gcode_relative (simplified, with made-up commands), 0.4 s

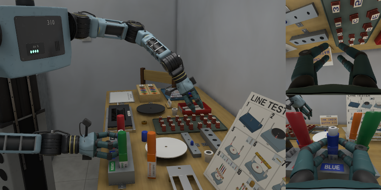R 418 6 82, 77 62 -12, 63 -78 0, 19, tips 19 -18 130, 19 17 131, -19 16 130, -19 -18 130. L 562 387 119, 48 17 -86, -34 94 0, 22, tips 19 20 131, 19 -19 131, -19 -19 131, -19 19 131. Base. Camera 865 -627 487, -47 84 -29, 88 48 -2

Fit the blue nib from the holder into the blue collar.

T1 G91 G1 X0.1 Y-0.3 Z-0.1 A0.0 B0.0 C0.0 S3.8
T2 G91 G1 X29.5 Y-88.2 Z-3.5 A0.1 B0.3 C9.3 S22.7
